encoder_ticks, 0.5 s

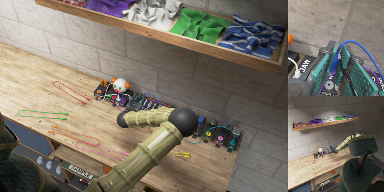R joints 109 33 39 112 3 69 133, 880 -181 1033, 96 -8 -25, -9 -100 -4, 12. Torso joints 747. Camera -117 -545 2249, 63 22 -75, 33 -95 0
3293,2422,2492,3317,2086,2831,3563,12,747

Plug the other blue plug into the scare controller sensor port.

3139,2334,2490,3159,1922,2976,3636,0,747
